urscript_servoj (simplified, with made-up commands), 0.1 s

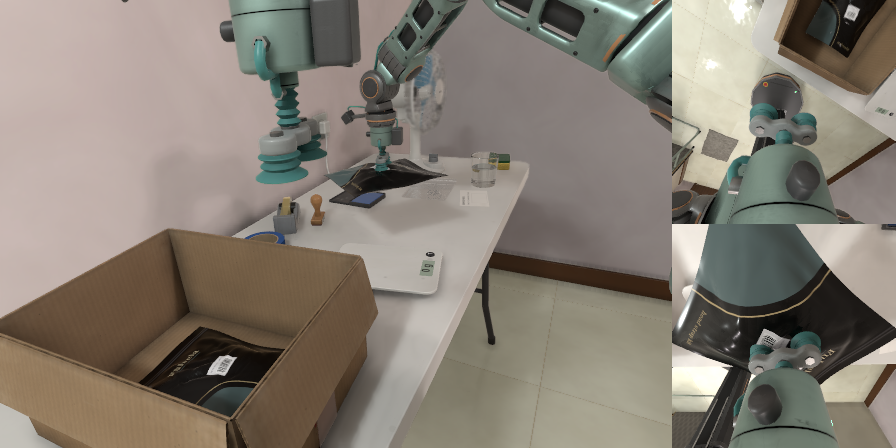R joints 129 28 -42 76 -26 -47 -23, 490 -643 196, -1 0 -100, -6 -100 0, 0. L joints 151 6 55 100 52 -55 4, 457 42 405, 0 0 -100, 0 -100 0, 40. Torso joints 721. Camera 362 298 478, 24 -88 -40, -97 -23 -8
right: servoj([2.2444, 0.4868, -0.7299, 1.3234, -0.4525, -0.8174, -0.4078])
right: rq_move(255)
left: servoj([2.6282, 0.1021, 0.9616, 1.7455, 0.9069, -0.9573, 0.0712])
left: rq_move(0)
set_torso([0.721])

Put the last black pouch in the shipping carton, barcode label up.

right: servoj([2.2853, 0.3766, -0.7087, 1.4134, -0.4559, -0.8055, -0.2661])
left: servoj([2.6291, 0.1017, 0.9623, 1.7447, 0.9071, -0.9584, 0.0712])
